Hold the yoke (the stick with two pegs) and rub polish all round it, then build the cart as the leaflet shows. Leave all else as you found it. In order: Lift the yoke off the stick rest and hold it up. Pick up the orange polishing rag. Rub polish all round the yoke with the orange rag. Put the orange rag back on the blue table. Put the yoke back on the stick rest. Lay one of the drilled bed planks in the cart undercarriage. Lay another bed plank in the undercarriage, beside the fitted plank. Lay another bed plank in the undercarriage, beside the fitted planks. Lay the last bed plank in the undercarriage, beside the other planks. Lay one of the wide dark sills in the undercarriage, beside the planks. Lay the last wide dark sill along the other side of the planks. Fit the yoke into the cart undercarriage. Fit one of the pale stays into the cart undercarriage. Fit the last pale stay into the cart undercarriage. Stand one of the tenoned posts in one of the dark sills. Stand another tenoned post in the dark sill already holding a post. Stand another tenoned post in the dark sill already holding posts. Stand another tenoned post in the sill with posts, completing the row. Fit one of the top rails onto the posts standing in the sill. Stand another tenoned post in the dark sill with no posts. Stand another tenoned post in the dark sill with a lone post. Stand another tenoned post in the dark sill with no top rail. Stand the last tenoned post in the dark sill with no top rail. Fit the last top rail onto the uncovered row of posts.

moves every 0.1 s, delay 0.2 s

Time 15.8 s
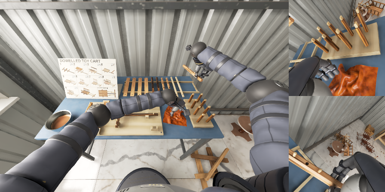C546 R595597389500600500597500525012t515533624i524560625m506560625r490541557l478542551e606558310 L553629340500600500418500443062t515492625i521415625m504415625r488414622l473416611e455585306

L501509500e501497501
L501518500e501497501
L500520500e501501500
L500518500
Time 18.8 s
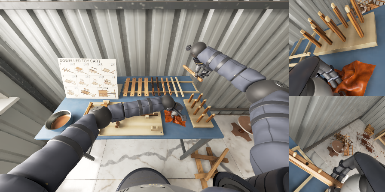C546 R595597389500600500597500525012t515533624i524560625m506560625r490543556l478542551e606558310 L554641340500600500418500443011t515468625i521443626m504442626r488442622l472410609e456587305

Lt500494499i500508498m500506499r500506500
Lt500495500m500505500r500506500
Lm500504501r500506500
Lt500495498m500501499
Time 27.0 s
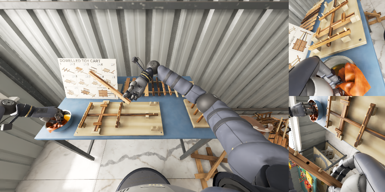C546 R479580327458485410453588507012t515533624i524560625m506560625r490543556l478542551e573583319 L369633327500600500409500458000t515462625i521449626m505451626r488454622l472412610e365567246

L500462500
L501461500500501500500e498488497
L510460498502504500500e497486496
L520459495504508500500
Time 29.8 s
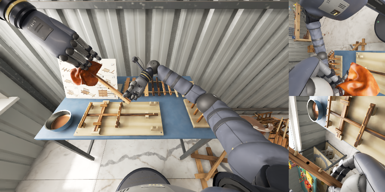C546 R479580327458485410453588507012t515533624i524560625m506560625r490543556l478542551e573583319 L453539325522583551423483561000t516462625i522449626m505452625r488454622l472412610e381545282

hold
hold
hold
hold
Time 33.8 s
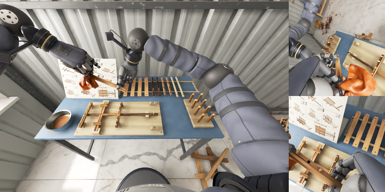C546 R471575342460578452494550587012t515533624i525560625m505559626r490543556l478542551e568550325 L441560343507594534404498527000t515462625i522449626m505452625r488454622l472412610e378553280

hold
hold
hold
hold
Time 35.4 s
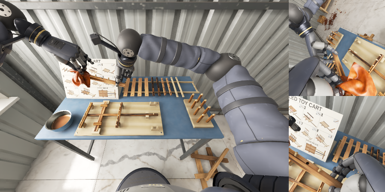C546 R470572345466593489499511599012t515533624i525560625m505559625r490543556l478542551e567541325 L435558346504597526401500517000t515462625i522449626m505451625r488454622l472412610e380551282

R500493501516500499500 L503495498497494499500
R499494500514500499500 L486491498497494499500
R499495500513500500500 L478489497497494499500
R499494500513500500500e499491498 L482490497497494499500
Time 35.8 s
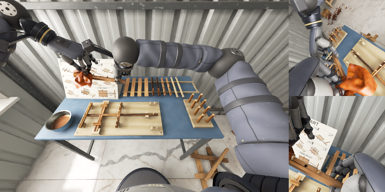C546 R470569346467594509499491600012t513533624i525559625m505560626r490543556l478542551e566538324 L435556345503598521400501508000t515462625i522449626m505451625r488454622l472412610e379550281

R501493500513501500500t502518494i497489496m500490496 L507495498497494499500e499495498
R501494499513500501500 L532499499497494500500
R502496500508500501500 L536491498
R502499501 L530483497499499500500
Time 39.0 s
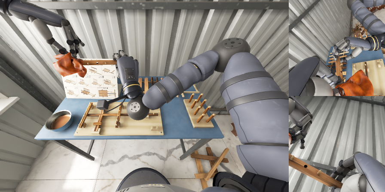C546 R474548346454522586511405530012t514532624i524558625m506559625r490543556l478542551e563531323 L442533333513599496412510454000t515462625i522449626m505451626r488454622l472412610e378539277

hold
hold
R501498499502500501500 L512507509501503496500
R502497499504500502500t506521493 L526514518501506493500
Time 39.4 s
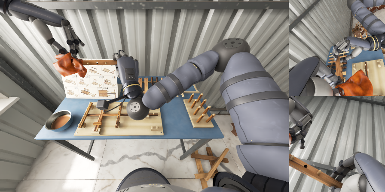C546 R474548346454522586511405530012t514532624i524558625m506559625r490543556l478542551e563531323 L442533333513599496412510454000t515462625i522449626m505451626r488454622l472412610e378539277

R502497500505500502500 L535513520499504494500
R502497500504500502500 L532506514
R502496499504499502500 L503498498499499499500
R501496498504499502500 L469492483499498500500e483499478
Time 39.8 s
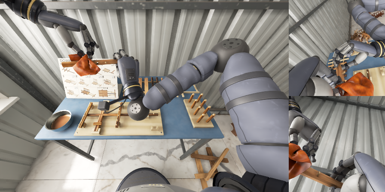C546 R475546346453515587514404524012t514532624i523558625m506560625r490543556l478542551e563532322 L455538339520598494410516459000t515461625i522449626m505451626r488454622l472412610e383542284

R499496498503500501500 L451489476500498499500
R498497498503500501500e501505501 L456490478499498499500
R501497499504500502500e502509502 L494495495
R504497501504500503500e505510503 L534500513498499500500
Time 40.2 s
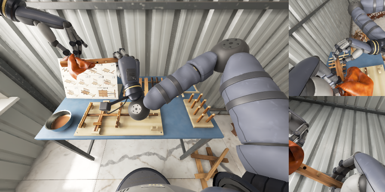C546 R475545346452510587515403519012t514532624i523558625m506560625r490543556l478542551e564532324 L439534332522597494412517456000t515461625i522449626m505451626r488454622l472412610e376542276

R506496501504499503500e505509502 L554502522498498500500
R505496500505499503500e505511502 L549501519498497499500
R503492497510499505500e503513502 L520492503497496498500
R502488495514498507500e504515502 L490483486496494497500
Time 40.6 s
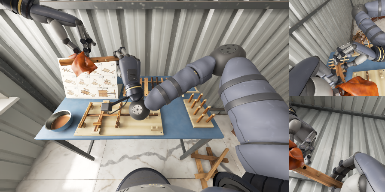C546 R476543345451503587518403513012t514532624i523558625m506560625r490543556l478542551e564537324 L456534338522597492413516453000t515461625i522449626m505451626r488454622l472412610e382539284

R503486494515498507500e507517502 L473478475496493497500
R505487495515498508500e508518502 L469477470496493497500
R507487496515498509500t507521492i498491496e507517502 L475477471496493497500
R507486496514497509500e506516501 L486479475495494497500
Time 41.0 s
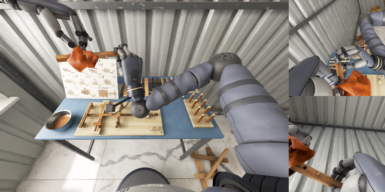C546 R478537343450479584528404493012t514532624i523558625m506560625r490543556l478542551e568544325 L448525329527595488419517444000t515461625i522449626m505451626r488454622l472412610e379537278

R507486495514497509500e504517500 L508481489495494497500
R507487496513498509500e502517500 L526485503495494497500
R505491499508499506500e502510501 L523490507497496498500
R503497500503499502500e501502500 L510496503
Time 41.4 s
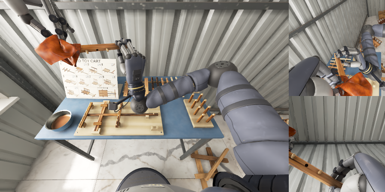C546 R481529341451456575541412474012t516533624i523559624m506560625r490543556l478542551e570550325 L450517324533593485425516435000t515461625i522449626m505451626r488454622l472412610e379533276

hold
hold
hold
hold
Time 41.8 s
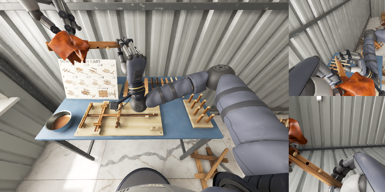C546 R481530341451453574542414472012t516533624i523559625m506560625r490543556l478542551e570552325 L452517324534593484426516434000t515461625i522449626m505451626r488454622l472412610e379533277

R502499501 L502500501
R501499501
L500500500
hold
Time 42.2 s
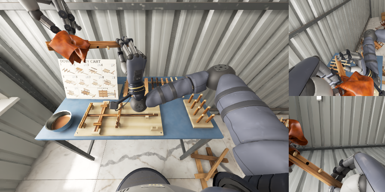C546 R481530341452453574542414472012t516533624i523559625m506560625r490543556l478542551e570552325 L452517325534593484426516434000t515461625i522449626m505451626r488454622l472412610e379533277

Rt504520493
hold
hold
hold
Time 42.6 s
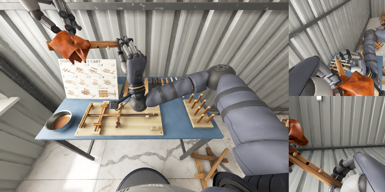C546 R481530341452453574542414472012t516533624i523559625m506560625r490543556l478542551e570552325 L452517325534593484426516434000t515461625i522449626m505451626r488454622l472412610e379533277

hold
hold
hold
R500499500 L503500500499499500500
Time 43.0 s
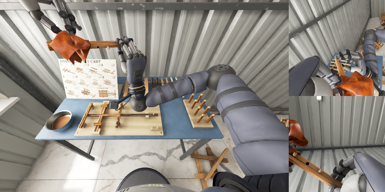C546 R481530341452453574542414472012t516533624i523559625m506560625r490543556l478542551e570552325 L452517325534593484426516434000t515461625i522449626m505451626r488454622l472412610e379533277

R501498499501500501500 L516501503498495501500
R501497499502500502500e501506500 L529502508498492501500
R502497499502499502500e502509500 L533503513499493500500
R503496500503499503500e503511499 L528502514499496499500e509499510
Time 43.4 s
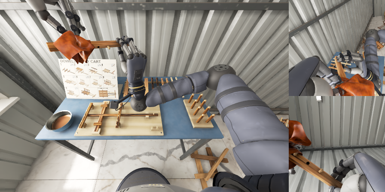C546 R482528341452451573544415471012t516533624i523559624m506560625r490543556l478542551e570552325 L461517327534593485431514429000t515461625i522449626m505451626r488454622l472412610e382530280

R504491498507499505500e502512499 L511494498498496497500t503473488i498518492m500507496e501494500
R505487495511498508500e500514499 L493486478498494496500t503476490i498516493l500498499
R505485492512497509500t503520493i499491497e498515499 L482481462498493495500t502478492i499515494m500506497
R505484492512497510500e496513500 L480479456497493495500t502485495i501512496m499504498
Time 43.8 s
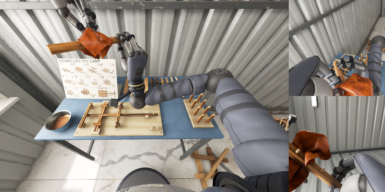C546 R483525339454440566550421464012t516533624i523559624m506559625r490543556l478542551e571559324 L464515325538591485437514424000t514462625i519449626m505451626r488454622l472412610e382529279

R507484494512497510500e494513500 L484481458497493495500l500497499
R508484496511498510500e493510500 L494482467497494495500t501482493i496511495m500505497
R507486496509498508500e492507500 L514488494497495496500t502479492i497513495m501506497
R505489496507498507500e494506500 L532494521498496497500t503477491i497514494
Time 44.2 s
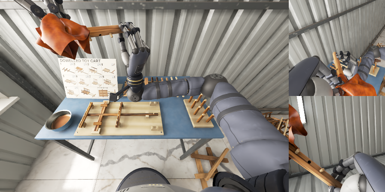C546 R487515336463422551563439453012t516533624i524559625m506559625r490543556l478542551e569563325 L459505308548587486447516417000t515462625i523450625m504451625r488454622l473412610e376528268

R505491498506498506500e494506500 L540496536498497497500t503475490i497515494m501507497
R505492499505498506500e494505500 L536496533498497497500t504474489i498517493m501507496l500498500
R503493498504499505500t502520493e494505500 L511494502499497497500t504471487i499518492m501508495
R501493496504499503500e496507499 L483491467500497498500t504469486i498518492
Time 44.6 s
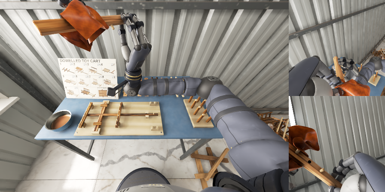C547 R489511334469415543570449450012t516533624i524559625m506559625r490543556l478542551e566565324 L474503320552584485452515414000t515462625i522450625m505451626r488454622l472411609e384522277

R499493494503499503500e497507499 L469490450501497498500l500501500
R499494495502500503500e496507499 L469489453500498498500t504470486m500509495l500502501
L476485476
R502501503500500500500 L482478499500501501500
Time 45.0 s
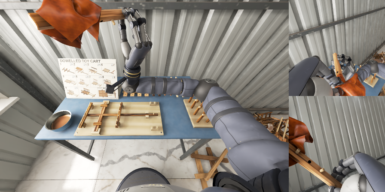C546 R490509333471412539572454448012t516533624i524559625m506559625r490543556l478542551e565568325 L464499304555583488456517412000t514461625i521450626m505451626r488454622l472412609e377524268

R502503504499500499500 L484475508l500499500
R500503502498500498500 L481473507500501501500
R497505500497501497500 L471469503500502502500
R496507501496502496500 L465468500501503503500
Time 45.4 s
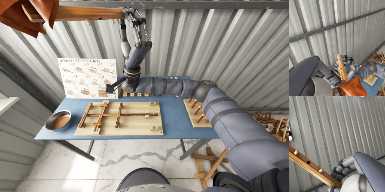C546 R489510334470413540571452449012t516533624i524559625m506559625r490543556l478542551e565569324 L455489304554583487455516412000t514461625i520449626m504451626r488454622l472412610e378520267

R498505502497501497500 L476480500
Rt501520493
hold
R500500500 L501500500500501500500
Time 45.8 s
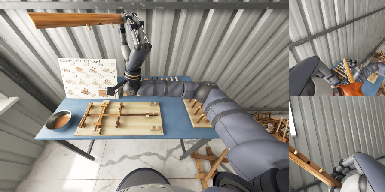C546 R488512335468416544569447450012t516533624i524559625m506559625r490543556l478542551e566570324 L445480304552584486452516414000t514461625i520449626m504451626r488454622l472412610e381516268

L500500500
hold
hold
hold
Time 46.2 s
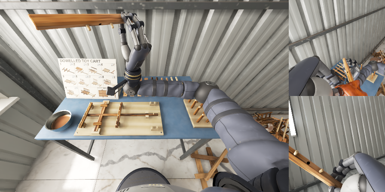C546 R488512335468416544569447450012t515533624i524559625m506560625r490543556l478542551e566570324 L445480305552584486451516414000t514461625i520449626m504451626r488454622l472412610e381516269

R500500499
L500499499
R500499499
hold
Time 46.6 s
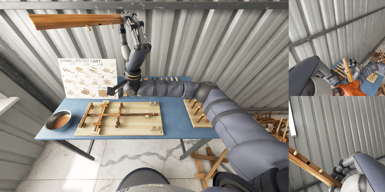C546 R488512334468416544569447450012t515533624i524559625m506560625r490543556l478542551e566570324 L445480304552584486451516414000t514461625i520449626m504451626r488454622l472412610e381516268

hold
R500500500
hold
hold
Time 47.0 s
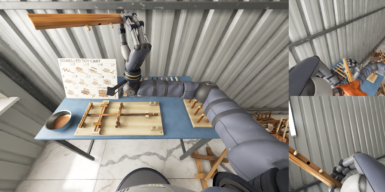C546 R488512334468416544569447450012t515533624i524559625m506560625r490543556l478542551e566570324 L445480304552584486451516414000t514461625i520449626m504451626r488454622l472412610e381516268

hold
L492516503501501501500e491511494
L483532507502503503500e484521491
L476540509502504504500
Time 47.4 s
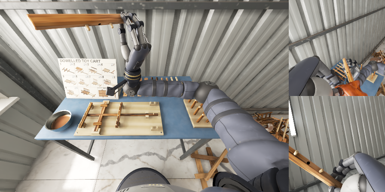C546 R488512334468416544569447450012t515533624i524559625m506560625r490543556l478542551e566570324 L444483305551585486450516415000t514461625i520449626m504451626r488454622l472412610e379517267

L474542510503505504500
L475544510503505504500
L476544509502505505500
L476543508503506505500
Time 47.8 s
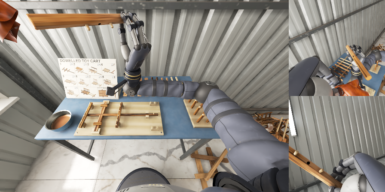C546 R488512334468416544569447450012t515533624i524559625m506560625r490543556l478542551e566570324 L432504310544589486443516419000t514461625i520449626m504451626r488454622l472412610e372530263

L476543509503506505500e489521482
L475544509503506506500
L475543508503506506500
L476543508503506505500
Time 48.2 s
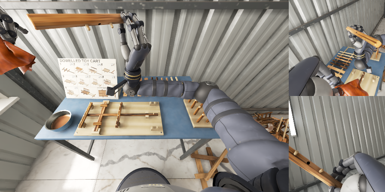C546 R488512334468416544569447450012t515533624i524559625m506560625r490543556l478542551e566570324 L422521313537592487436515425000t514461625i520449626m504451626r488454622l472412610e367540256

L476543509503506505500
L476544509503506506500
L475544508503506506500
L475544508503506505500
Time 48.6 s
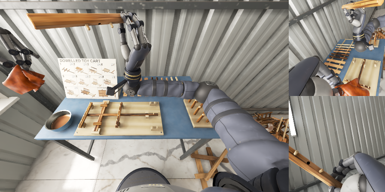C546 R488512334468416544569447450012t515533624i524559625m506560625r490543556l478542551e566570324 L411540317528595488428513432000t514461625i520449626m504451626r488454622l472412610e365547249

L475543507504506505500
L475543507504506506500
L475544507503506506500
L476544507503506506500e498504493
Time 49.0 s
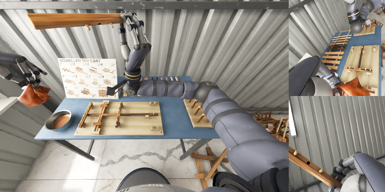C546 R488512334468416544569447450012t515533624i524559625m506560625r490543556l478542551e566570324 L399560321520598491421510439000t514461625i520449626m504451626r488454622l472412610e363552244

Rt501520493i499492497m499489495 L475544507503506505500e498503494
L475543506503506505500
L475543506503505505500
L475543506503505505500
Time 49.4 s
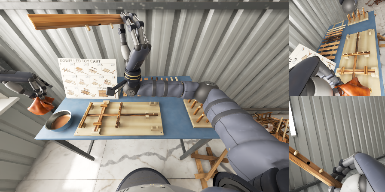C546 R488512334468416544569447450012t515533624i524559625m505559625r490543556l478542551e566570324 L388579324511599493415506447000t514461625i520449626m504451626r488454622l472412610e363554242

L474544506503505505500
L474543504503505505500
L475541503503505505500
L479534502502504504500
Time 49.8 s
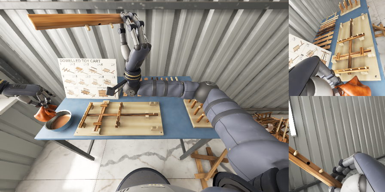C546 R488512334468416544569447450012t515533624i524559625m505559625r490543556l478542551e566570324 L375601326503600498411502455000t514461625i520449626m504451626r488454622l472412610e363557243

R500501500499500499500 L484525501502503503500
R498509502495501496500 L492513500
R496518504490502492500
R494523505488503490500
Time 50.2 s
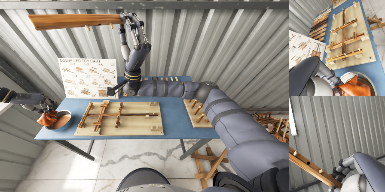C546 R488514335466419547567444451012t515533624i524559625m505559625r490543556l478542551e567571323 L369610327500600500409500458000t514461625i520449626m504451626r488454622l472412610e364560245

R493525507486504488500e512508496 L500499500
R492525507485503488500
R492523506486503489500 L500500500
R495515503492502493500
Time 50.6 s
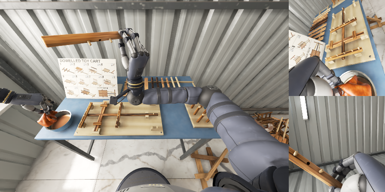C546 R484525339456437564554425462012t515533624i524559625m505559625r490543556l478542551e572575321 L369610327500600500409500458000t514461625i520449626m504451626r488454622l472412610e364560245

hold
R500500500499500500500
hold
hold
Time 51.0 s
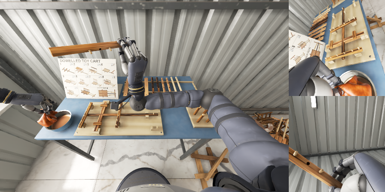C546 R483529340454445569548419467012t515533624i524559625m505559625r490543556l478542551e573577321 L369610327500600500409500458000t514461625i520449626m504451626r488454622l472412610e364560245

R498509502494501495500
R494519505487502491500
R493523505484503490500e504507497
R493522505484503490500e502505498
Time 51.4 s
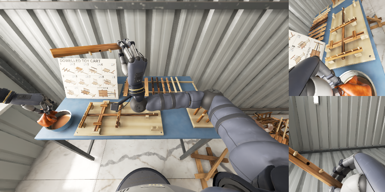C546 R481534341451455575542413475012t515533624i524559625m505559625r490543556l478542551e574579320 L369610327500600500409500458000t514461625i520449626m504451626r488454622l472412610e364560245

R493522505484503490500e501507497
R493521505484503490500e500506498
R493520504483502491500e498504499
R493520504483502492500
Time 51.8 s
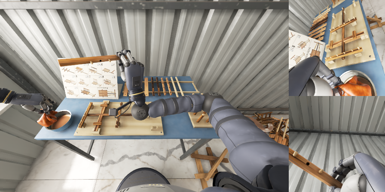C546 R477546344450485586526403498012t515533624i524559625m505559625r490543556l478542551e575581319 L369610327500600500409500458000t514461625i520449626m504451626r488454622l472412610e364560245

R494519504483502492500
R495518503482502492500
R495518503482502492500e493501501
R495518503482502493500e491500502
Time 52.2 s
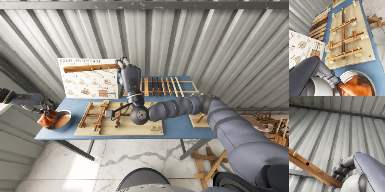C546 R475554346452511587516403521012t515533624i524559625m505559625r490543556l478542551e572584318 L369610327500600500409500458000t514461625i520449626m504451626r488454622l472412610e364560245

R495517503482502494500e489502501
R495517503482501494500e490501501
R495516503482501494500
R496516503482501495500
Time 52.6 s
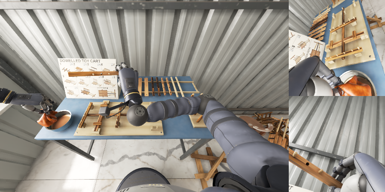C546 R473564347457542580506413549012t515533624i524559625m505559625r490543556l478542551e568584319 L369610327500600500409500458000t514461625i520449626m504451626r488454622l472412610e364560245

R497516502481501495500
R497515502481501496500e489500501
R497515502481501496500e489499501
R497515502481501497500e490501500
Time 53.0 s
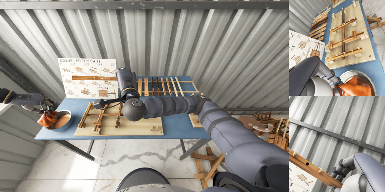C546 R471572348462565565502430571012t515533624i524559625m505559625r490543556l478542551e564585319 L369610327500600500409500458000t514461625i520449626m504451626r488454622l472412610e364560245

R498515502481501497500
R498514501481501497500
R499514501481500498500
R499514501481500499500
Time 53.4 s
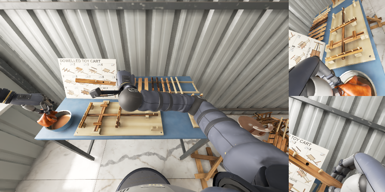C546 R470579348466581547500450587012t515533624i524559625m505559625r490543556l478542551e559586319 L369610327500600500409500458000t514461625i520449626m504451626r488454622l472412610e364560245

R500512502481499499500e496498501
R500509506482498498500e504485507
R503499518487493497500e514475510
R507488529493488496500e518477508
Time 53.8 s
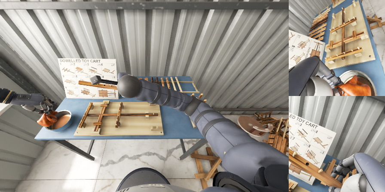C546 R470585349467593518496479598012t515533624i524559625m505559625r490543556l478542551e558585320 L369610327500600500409500458000t514461625i520449626m504451626r488454622l472412610e364560245

R515482534498484496500e523482505
R522482534502482497500e528485502
R528486530504481497500
R533492524504481497500
